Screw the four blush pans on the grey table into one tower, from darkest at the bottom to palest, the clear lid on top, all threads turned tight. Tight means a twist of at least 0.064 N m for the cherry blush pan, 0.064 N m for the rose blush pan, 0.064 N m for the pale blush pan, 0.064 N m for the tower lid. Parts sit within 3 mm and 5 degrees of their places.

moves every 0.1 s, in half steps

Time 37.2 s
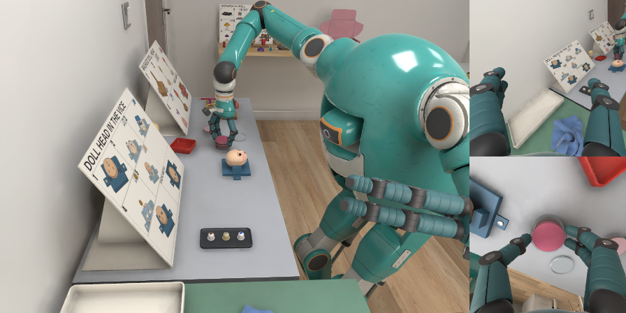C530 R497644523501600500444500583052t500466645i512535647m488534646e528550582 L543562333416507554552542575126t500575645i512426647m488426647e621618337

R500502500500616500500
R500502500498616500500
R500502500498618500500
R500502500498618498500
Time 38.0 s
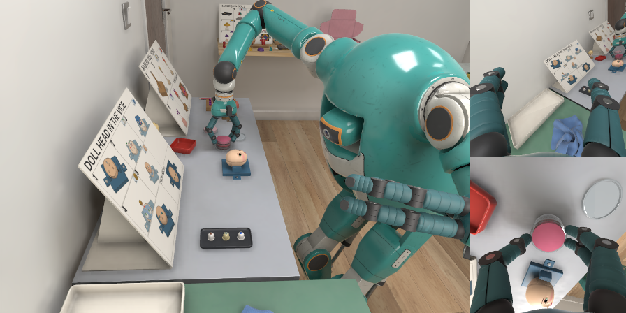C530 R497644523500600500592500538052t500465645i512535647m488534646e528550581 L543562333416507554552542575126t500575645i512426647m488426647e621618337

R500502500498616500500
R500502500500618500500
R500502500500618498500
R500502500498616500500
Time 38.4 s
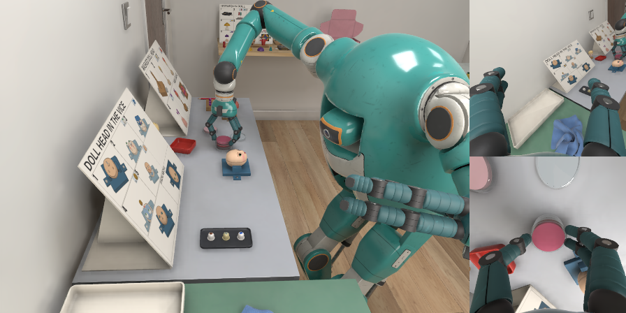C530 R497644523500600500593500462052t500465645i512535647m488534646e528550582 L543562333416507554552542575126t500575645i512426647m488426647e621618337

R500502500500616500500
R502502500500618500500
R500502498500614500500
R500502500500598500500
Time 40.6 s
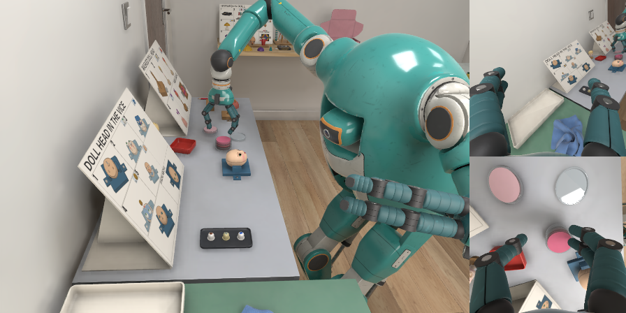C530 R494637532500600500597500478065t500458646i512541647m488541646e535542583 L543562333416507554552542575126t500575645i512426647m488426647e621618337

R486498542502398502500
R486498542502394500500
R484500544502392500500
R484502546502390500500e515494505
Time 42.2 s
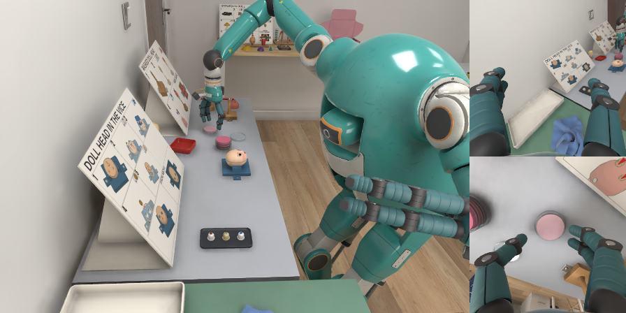C530 R486644554500600500439500579065t500458646i512541647m488541646e539540583 L543562333416507554552542575126t500575645i512426647m488426647e621618337

R488518499
R492528499
R496532498t500501500m500499500
R500524502t500504500i500497500m500497500
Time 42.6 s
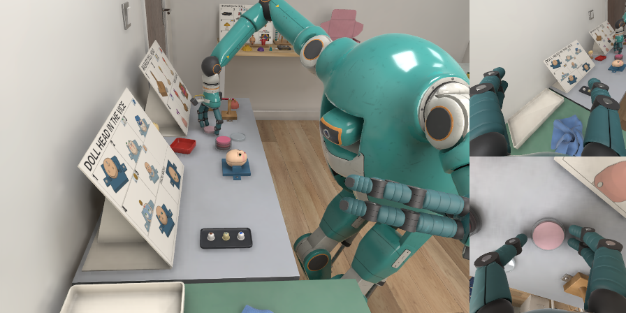C530 R484649554500600500439500579065t500458646i512541647m488541646e536543583 L543562333416507554552542575126t500575645i512426647m488426647e621618337

R500512500t500503500
R500504500t500505500i500495500m500495500
Rt500505500i500495500m500495500
Rt500505500i500495500m500495500
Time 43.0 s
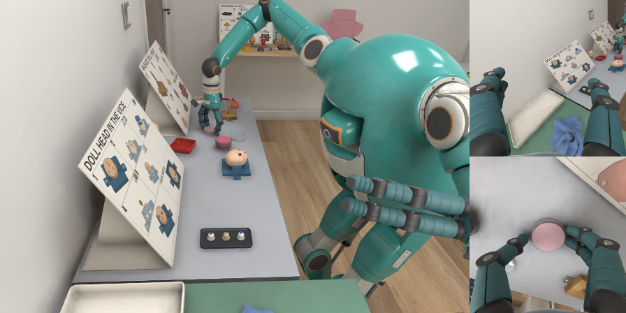C530 R484650554500600500439500579057t500461646i512536647m488536646e535544583 L543562333416507554552542575126t500575645i512426647m488426647e621618337

Rt500505500i500495500m500495500
Rt500505500
Rt500502500i500499500m500499500
Rt500507499i500496499m500497499
Rt500511498i500493499m500494499
Rt500513498i500492499m500492499
Rt500513498i500491499m500492499
R500496500
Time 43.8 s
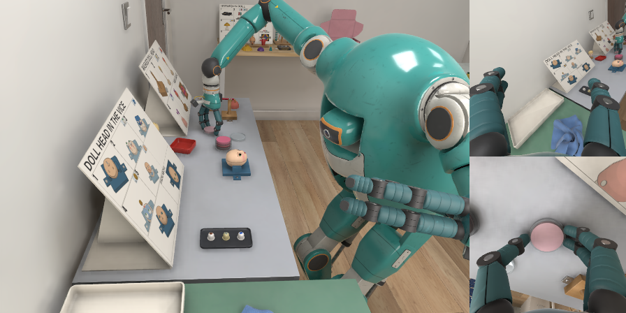C530 R484650554500600500439500579052t500463645i512533647m488532646e535544583 L543562333416507554552542575126t500575645i512426647m488426647e621618337

R500490500500496502500
R498484500500474502500m500491498
R500480498502450500500
R503470490502426498500
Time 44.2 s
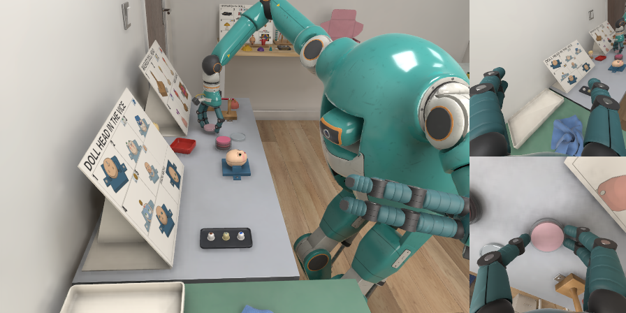C530 R484648554499600500429499570052t500464645i512533647m488532646e536542583 L543562333416507554552542575126t500575645i512426647m488426647e621618337

R506460479502408498500
R511460465500402498500
R517466448500400498500e508498503
R520476440500402500500
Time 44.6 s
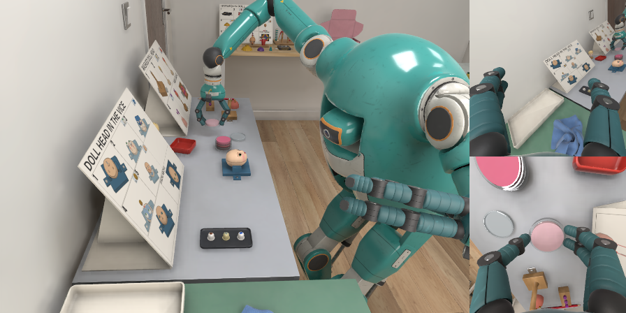C530 R487639547500600500400500499052t500464645i512533647m488532646e539540583 L543562333416507554552542575126t500575645i512426647m488426647e621618337

R520486438500404500500
R515494452500418498500
R509498471500436498500
R503500486500464500500
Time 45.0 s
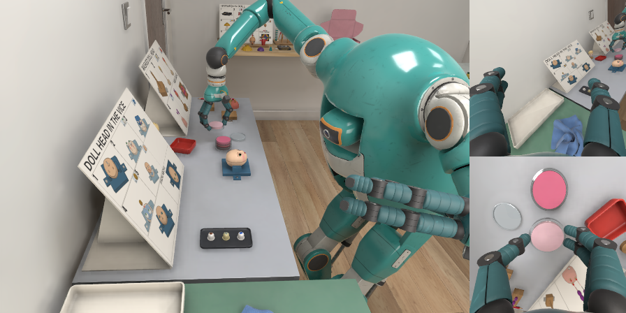C530 R490637537500600500419500441052t500464645i512533647m488532646e537541583 L543562333416507554552542575126t500575645i512426647m488426647e621618337

hold
hold
hold
R507500489500492500500
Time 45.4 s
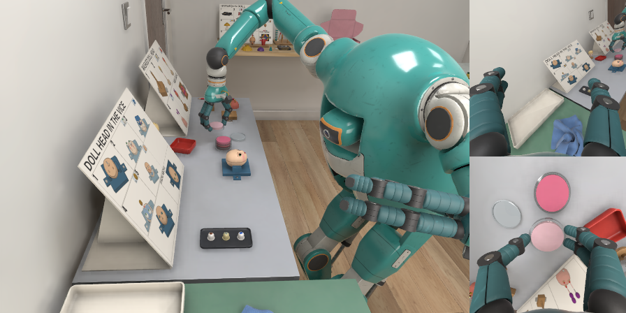C530 R490637536500600500422500437052t500464645i512533647m488532646e536542583 L543562333416507554552542575126t500575645i512426647m488426647e621618337

R515502472500482500500
R527504449500474500500
R534506432500470498500
R527510447500472500500
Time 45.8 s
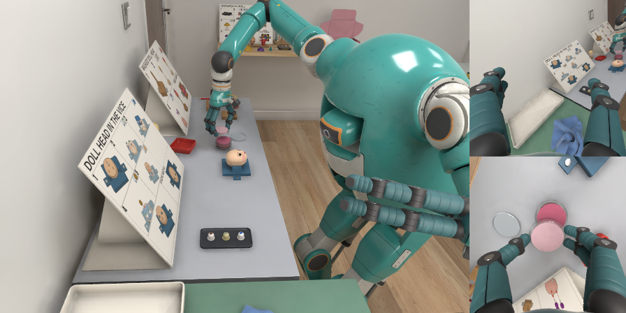C530 R495638526500600500435500424052t500464645i512533647m488532646e532545582 L543562333416507554552542575126t500575645i512426647m488426647e621618337

R513514473500478500500
R507514491
R502512498
R500512500
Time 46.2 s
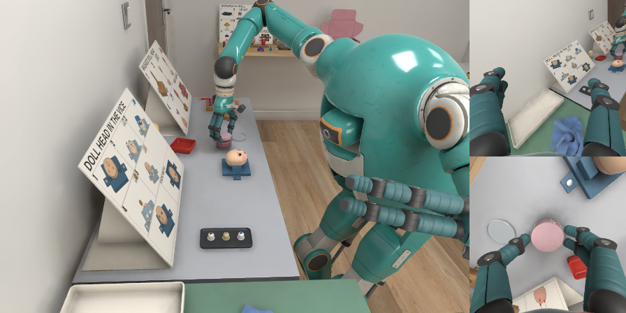C530 R497641522500600500443500418052t500464645i512533647m488532646e530548582 L543562333416507554552542575126t500575645i512426647m488426647e621618337

R500510502500504500500
R500506502500526500500
R500506502500554500500
R500506502500584498500
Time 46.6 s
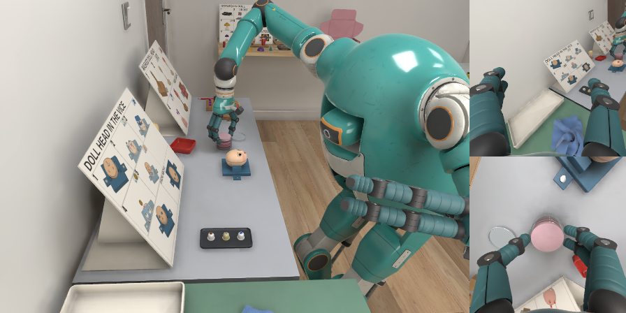C530 R497641523500600500427500431051t500464645i512533647m488532646e529549582 L543562333416507554552542575126t500575645i512426647m488426647e621618337

R500504502498606498500
R500504504498616500500
R500506504500618500500
R502506502500618498500
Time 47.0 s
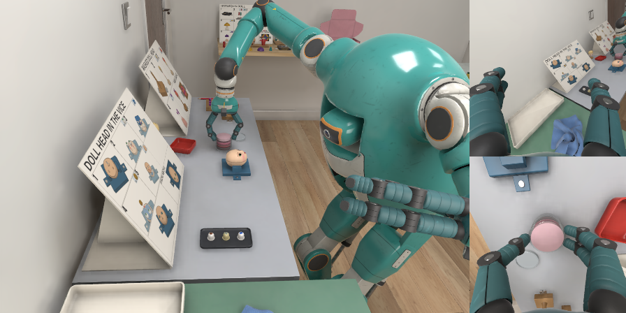C530 R497642523500600499400500508051t500464645i512533647m488532646e530548582 L543562333416507554552542575126t500575645i512426647m488426647e621618337

R502504502500620498500
R502504502500620498500
R502506502500618498500
R502506502498618500500
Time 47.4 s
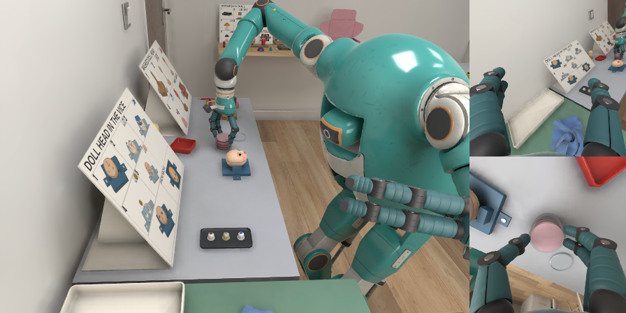C530 R498642523500600500443500582051t500464645i512533647m488532646e530549582 L543562333416507554552542575126t500575645i512426647m488426647e621618337

R502504502498620500500
R502504502500620498500
R502506500500620498500
R502506500498618498500
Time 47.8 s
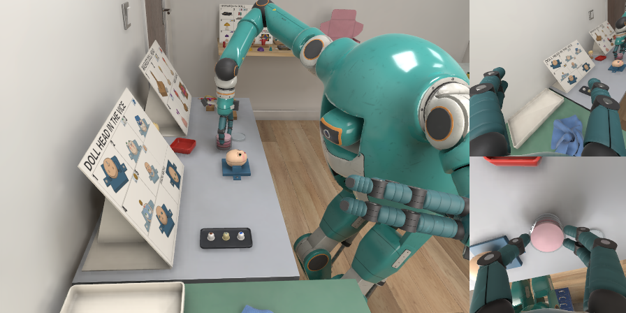C530 R498642523500600500518500598051t500464645i512533647m488532646e530549582 L543562333416507554552542575126t500575645i512426647m488426647e621618337

R502504500498618498500
R502504500500618498500
R502506498500618500500
R502506498498618500500
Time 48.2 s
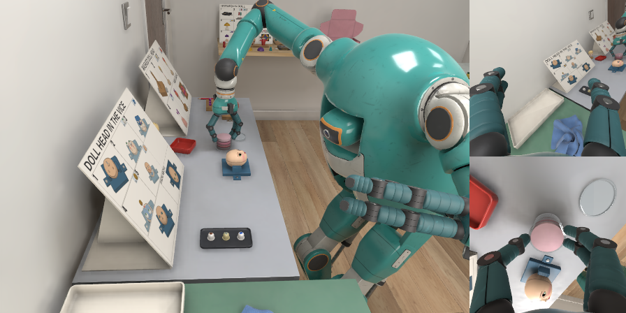C530 R498642523500600500592500539051t500464645i512533647m488532646e529549582 L543562333416507554552542575126t500575645i512426647m488426647e621618337

R500504500498620500500
R500504500498620498500
R500506500498620498500
R500506500500618498500
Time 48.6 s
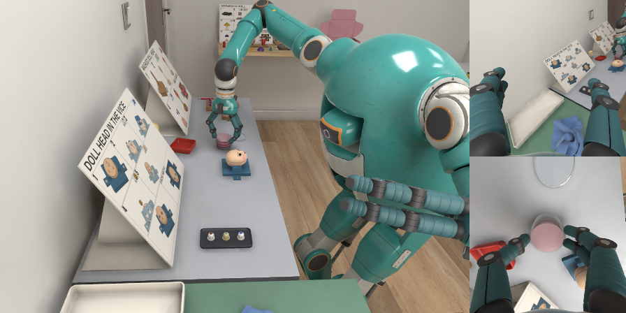C530 R498642522500600500588500452051t500464645i512533647m488532646e529550582 L543562333416507554552542575126t500575645i512426647m488426647e621618337

R500504500500618500500
R500504500500618500500e496496496
R500506500498616500500
R500504500498608498500
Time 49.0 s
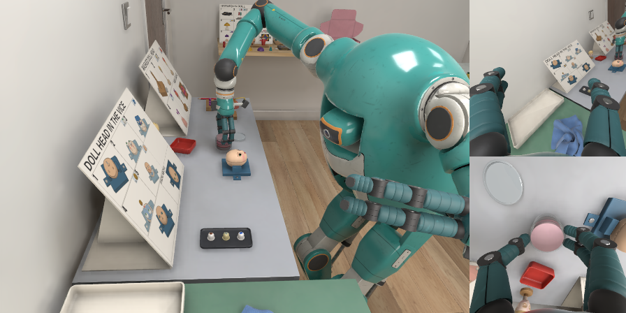C530 R497642522500600500533500406051t500464645i512533647m488532646e529549582 L543562333416507554552542575126t500575645i512426647m488426647e621618337

R500504502500584498500
R500504502500546500500
R500504500500516500500
hold
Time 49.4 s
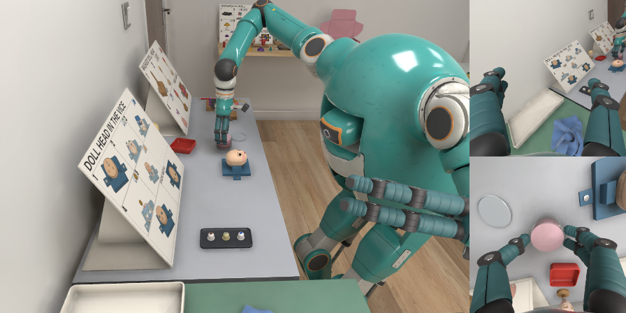C530 R497642522500600500482500402051t500464645i512533647m488532646e529549582 L543562333416507554552542575126t500575645i512426647m488426647e621618337

hold
R500502500t500509499i500493499m500494500
R500498500t500503500i500498500m500498500
Rt500499500i500501500m500501500
R500498500500496500500t500498500i500502500m500502500
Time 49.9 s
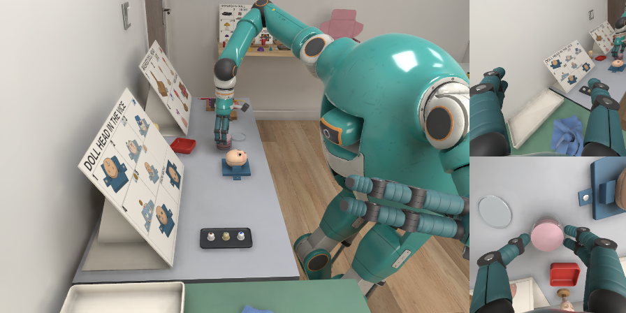C530 R497642522500600500482500402053t500463646i512534647m488533646e529549582 L543562333416507554552542575126t500575645i512426647m488426647e621618337

R500494500500472500500t500497500i500503500m500503500
R500490500500442500500t500496500i500504500m500504500
R500482502502414500500t500495500i500506500m500506500
R502476504502394502500t500498500
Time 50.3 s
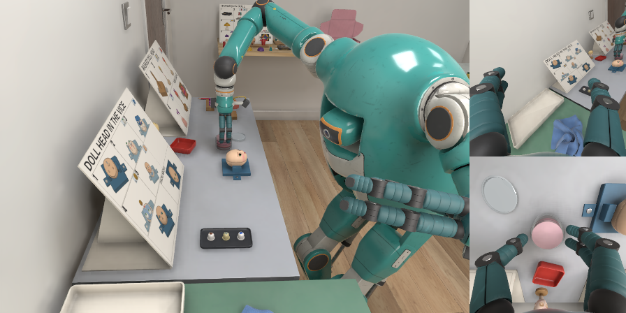C530 R497639523500600500523500403061t500458646i512537647m488537646e530548582 L543562333416507554552542575126t500575645i512426647m488426647e621618337

R509476513500386500500m500504500
R516480525500384500500
R521486532500386500500
R526492536502384500500
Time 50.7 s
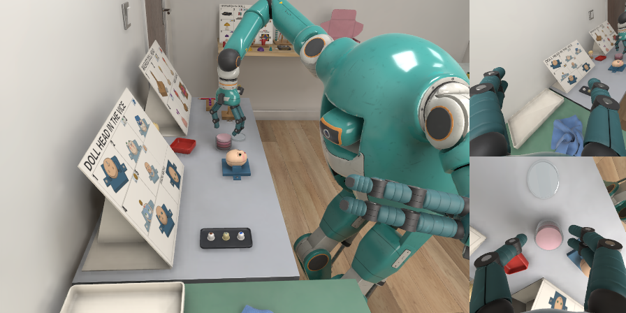C530 R500635527500600500589500454065t500458646i512540647m488540646e537541583 L543562333416507554552542574126t500575645i512426647m488426647e621618337

R528496537502382500500e543466504
R526498538500382500500e545468504
R526502538500384500500e540470500
R526506536502384502500e534472499
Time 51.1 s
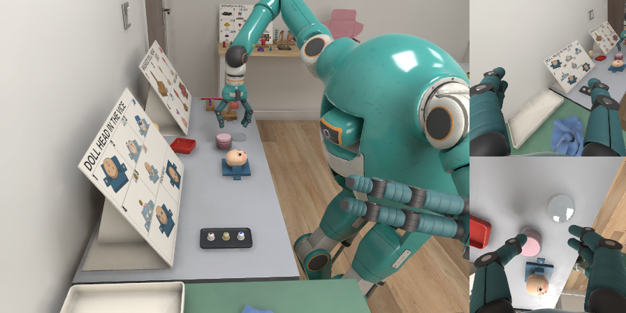C530 R506635536500600500592500539065t500458646i512540647m488541646e546533583 L543562333416507554552542575126t500575645i512426647m488426647e621618337

R523512534502384502500e528478497
R521518530502384500500e518486496
R516524525502384500500e506494497
R512528517500382500500e496502500
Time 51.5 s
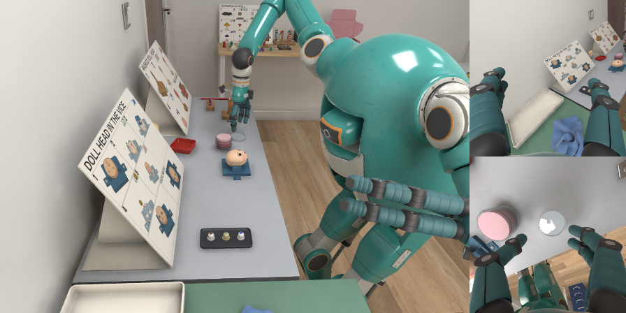C530 R511639542500600500529500596065t500458646i512540647m488541646e550530583 L543562333416507554552542575126t500575645i512426647m488426647e621618337

R507530511500384500500e488508501
R505528508502386500500e486510501
R502520504502404500500
R500512500500426500500
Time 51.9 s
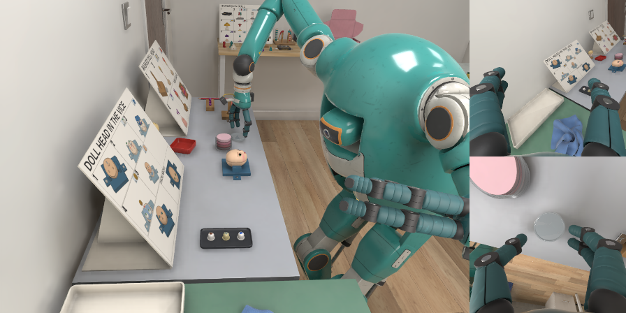C530 R512645544500600500450500586065t500458646i512540647m488541646e547532583 L542562333416507554552542575126t500575645i512426647m488426647e621618337

R500504500500458500500
hold
R500500500
hold
hold
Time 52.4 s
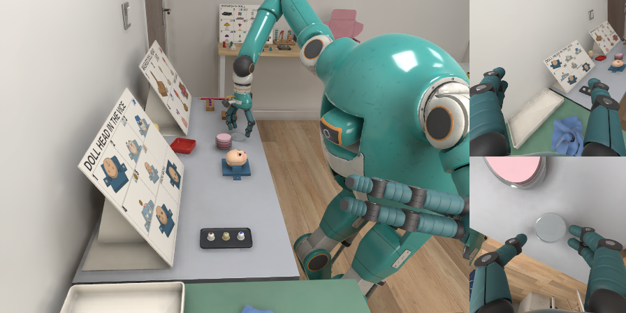C530 R512645544500600500435500576065t500458646i512540647m488541646e547532583 L543562333416507554552542575126t500575645i512426647m488426647e621618337

R498504500
R494508501
R494510501
R494510499502500502500
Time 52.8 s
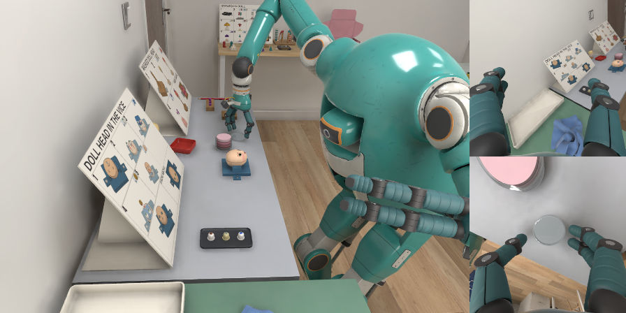C530 R511647544500600500435500576065t500458646i512540647m488541646e545533583 L543562333416507554552542575126t500575645i512426647m488426647e621618337

R494510499
R498510500
R500510502
R500510500
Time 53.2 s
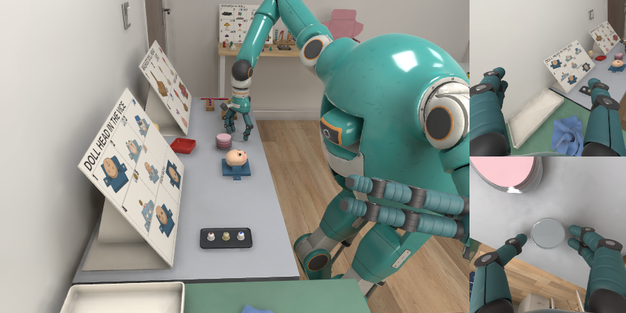C530 R510649544499600501435499576065t500458646i512540647m488541646e544535583 L543562333416507554552542575126t500575645i512426647m488426647e621618337

R500510500
R500510500
R500508500
R500500500
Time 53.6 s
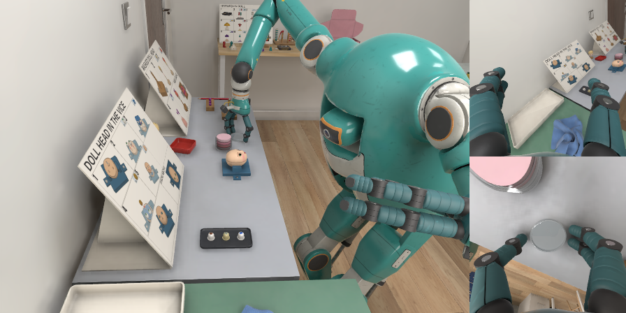C530 R510650544499600500435499576065t500458645i512541647m488541646e542536583 L543562333416507554552542575126t500575645i512426647m488426647e621618337

hold
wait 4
R498500500500498500500t500502500i500498500m500498500
R498502500t500503500
Rt500506500i500496500m500495500
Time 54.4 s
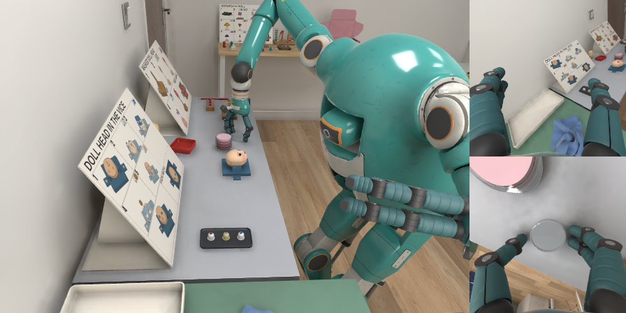C530 R510650544499600500434499575064t500458645i512540647m488540646e542536583 L543562333416507554552542575126t500575645i512426647m488426647e621618337

Rt500507500i500495500
Rm500496500
R500500502500500500500t500506499i500495499m500496499
R500498502t500506499i500495499m500495499
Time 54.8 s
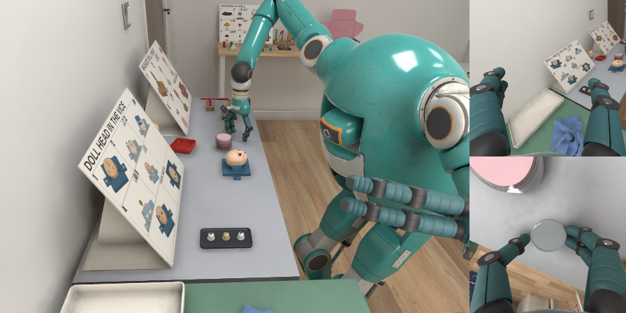C530 R510650544500600500434500575055t500464645i512536647m488536646e543536583 L543562333416507554552542575126t500575645i512426647m488426647e621618337

R500492500500496500500i500495499
R500484498500470500500t500505500i500496500m500495500
R498478498502442500500
R496464496502418500500m500495500
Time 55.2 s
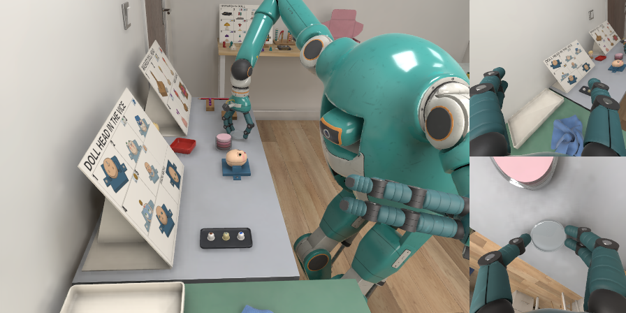C530 R510647544500600501419499558053t500464646i512534646m488535646e544534583 L543562333416507554552542575126t500575645i512426647m488426647e621618337

R493450493500400500500t500506499
R482446480500388500500e518488500
R473454470502388500500e502506504
R473472470502402498500e486516503
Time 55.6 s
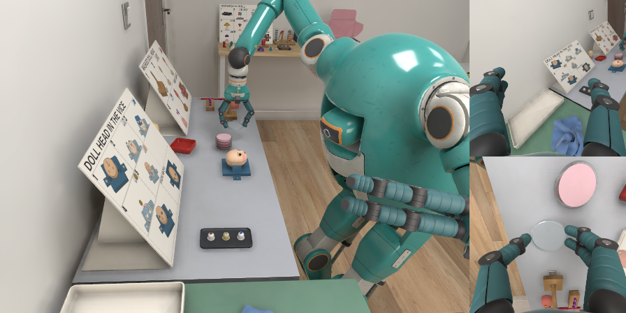C530 R507636540499600500402499482052t500465646i512534647m488535646e548531583 L543562333416507554552542574126t500575645i512426647m488426647e621618337

R480488476502424498500
R489496485500456500500
hold
hold
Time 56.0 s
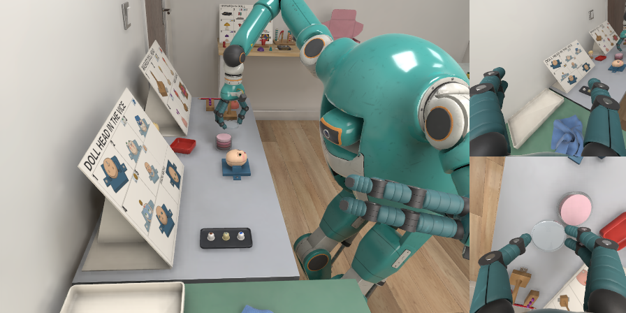C530 R504635536500600500415500448052t500465646i512534647m488535646e545534583 L543562333416507554552542575126t500575645i512426647m488426647e620618337

R500500500500500500500
hold
R498500498500498500500
R495500490500488500500
R490500477500476500500
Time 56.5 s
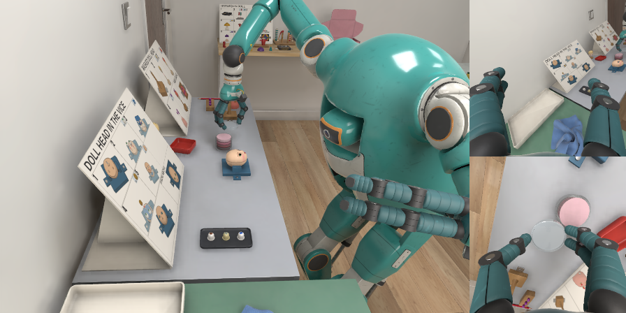C530 R503635535500600500418500442052t500465646i512534647m488535646e544534583 L543562333416507554552542575126t500575645i512426647m488426647e621618337

R479504452500466500500
R471506432500456500500
R477510446500458500500
R487514471500468500500
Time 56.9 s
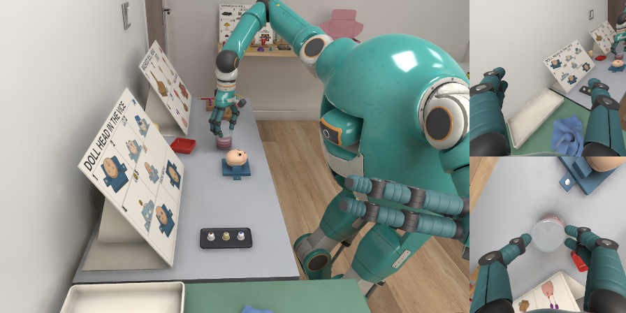C530 R498636523500600500439500421052t500465646i512534647m488535646e533544582 L542562333416507554552542575126t500575645i512426647m488426647e621618337

R495514488500482500500
R500514496
R500512500
R500510500500502500500
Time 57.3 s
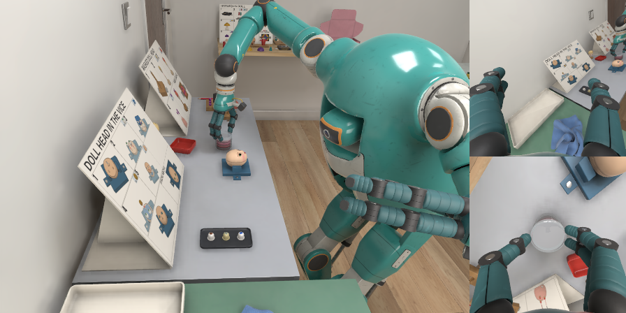C530 R498639522500600500443500418052t500465645i512534646m488535646e530547582 L543562333416507554552542575126t500575645i512426647m488426647e621618337

R502508500500524500500
R500506500498552500500
R500506500498582500500
R500506500500606498500
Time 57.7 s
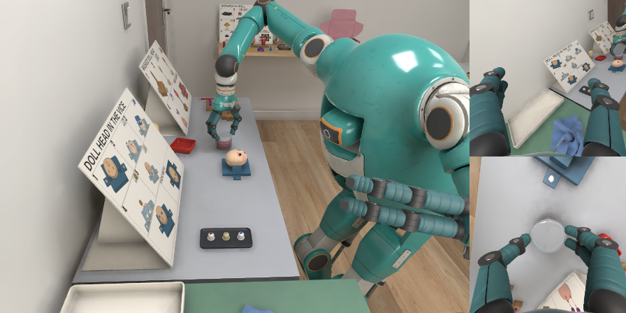C530 R498639522500600500412499452052t500465645i512534646m488535646e531547582 L543562333416507554552542575126t500575645i512426647m488426647e621618337

R500506500500618498500
R500506500500620498500
R500506500498618500500
R500506500498620500500
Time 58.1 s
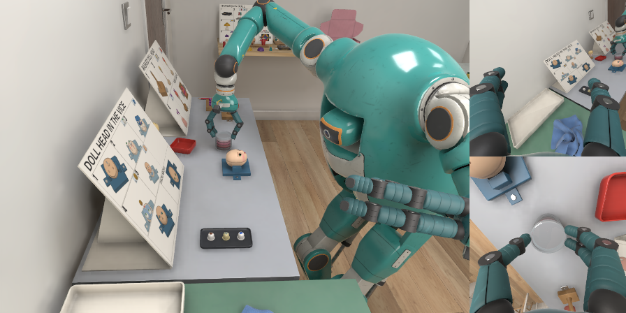C530 R497639522499600500407500538052t500465645i512534646m488535646e530548582 L543562333416507554552542575126t500575645i512426647m488426647e621618337

R500504502498618498500
R500506502500620498500
R500506502500620498500
R500506502498618498500
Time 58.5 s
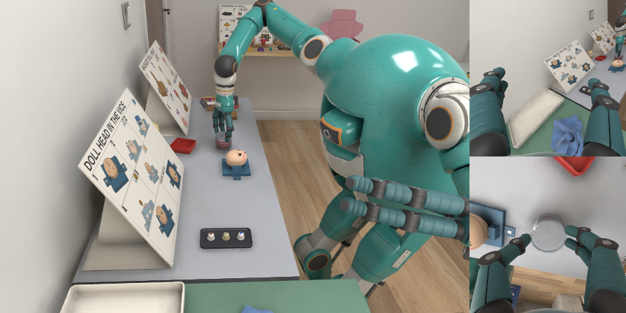C530 R497639522500600500471500596052t500465645i512534646m488535646e530548582 L543562333416507554552542575126t500575645i512426647m488426647e621618337

R500506502498620500500
R502504502500620500500
R502504502500620498500
R502506502498618498500
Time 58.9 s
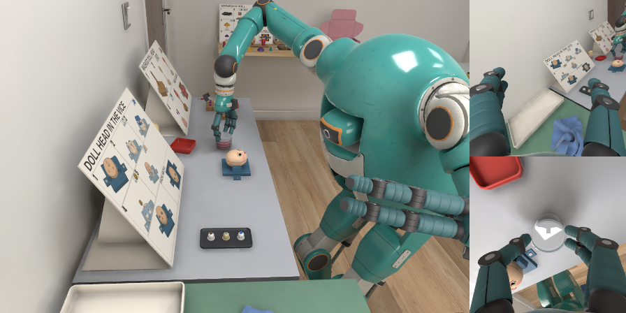C530 R497639522500600500556500583052t500465645i512534646m488535646e530548582 L543562333416507554552542575126t500575645i512426647m488426647e621618337

R502506502498618500500
R502504502498618500500
R502504502498618498500
R502506502498620498500
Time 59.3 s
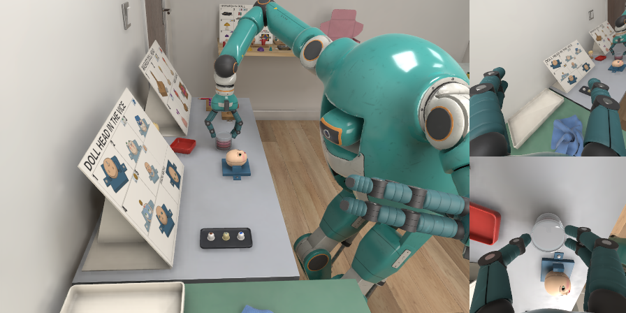C530 R497639523500600500600500509052t500465645i512534646m488535646e531548582 L543562333416507554552542575126t500575645i512426647m488426647e621618337

R502506502500620498500
R504504500500620500500
R504504500500620500500
R502506500498618500500
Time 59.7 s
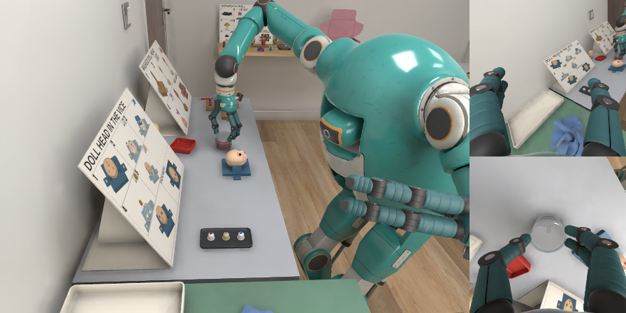C530 R498639523500600500569500428052t500465645i512534646m488535646e531548582 L543562333416507554552542575126t500575645i512426647m488426647e621618337

R502506500498616498500
R502504500498616498500
R502504500500604500500
R502504500500586500500
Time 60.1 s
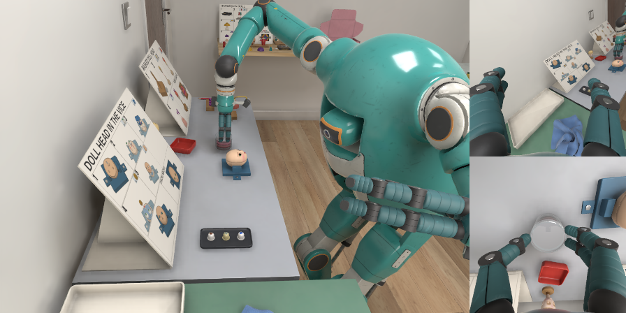C530 R498640523499600500496500400052t500465645i512534646m488535646e531548582 L543562333416507554552542575126t500575645i512426647m488426647e621618337

R502504500500550498500
R500504500500518498500
hold
hold
R502502500t500504500m500496500
